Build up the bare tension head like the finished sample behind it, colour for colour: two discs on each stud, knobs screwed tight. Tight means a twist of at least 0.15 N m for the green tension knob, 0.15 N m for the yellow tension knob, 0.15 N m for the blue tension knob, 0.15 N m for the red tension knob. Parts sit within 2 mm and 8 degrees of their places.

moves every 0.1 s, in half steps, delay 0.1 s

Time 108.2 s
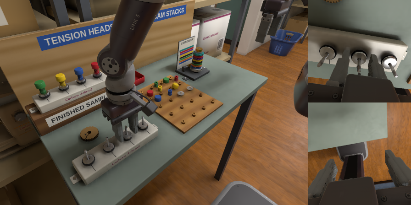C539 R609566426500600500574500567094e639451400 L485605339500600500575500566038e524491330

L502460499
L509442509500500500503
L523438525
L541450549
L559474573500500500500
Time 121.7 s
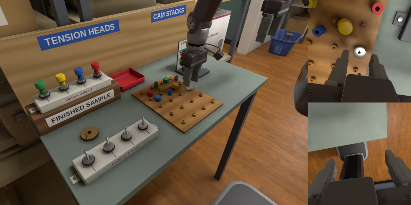C539 R610566426500600500574500567094e639451399 L541605408500600500575500566041e559489375

hold
L500512497
L500524497
L502528499
L502520499
L502514499
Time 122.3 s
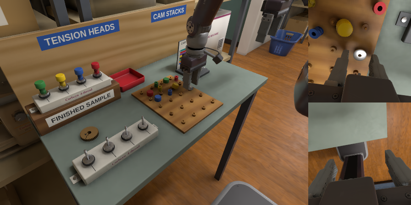C539 R610566426500600500574500567094e639451399 L541609408501600500575500566041e558492376

L502508499
hold
hold
L500498497500500500484
hold
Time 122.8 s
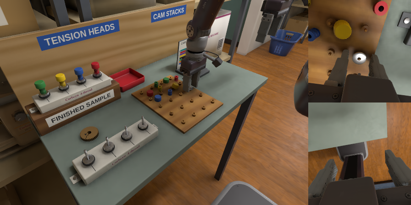C539 R610566426500600500574500567094e639451399 L541611408500600500575500566041e558494377

hold
hold
L502496499500500500493
L500484497
L496470495
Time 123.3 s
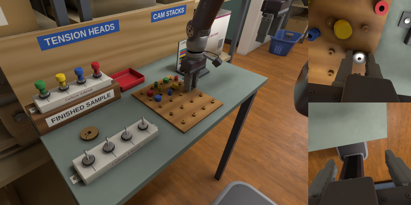C539 R610566426500600500574500567094e639451399 L541611408501600500575500566027e558494377

L482460479
Re500500500 L465460456e478460474
L446466436
L434474424
L430478418498500501500
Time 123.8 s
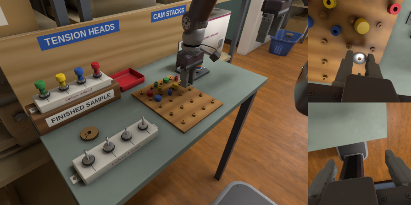C539 R610566426500600500574500567094e639451399 L535602400501600500575499566027e554485370

L430478418
L431478416
L431480416
L430480418
L429480416
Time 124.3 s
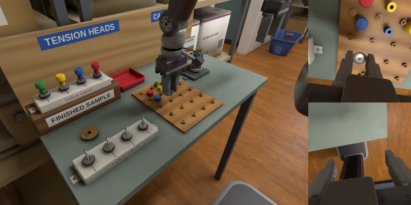C539 R610566426500600500574500567094e639451399 L516597379501600500575499566027e543480356

L429480416
L429482416
L429486416
L429492416
L430496418
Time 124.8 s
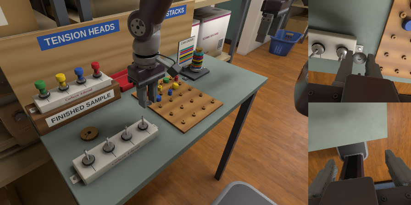C539 R609566426500600500574500567094e639451399 L498593358500600500575499566027e534479341

L427498417
L427498417
L429498416
L429498416
L430500418
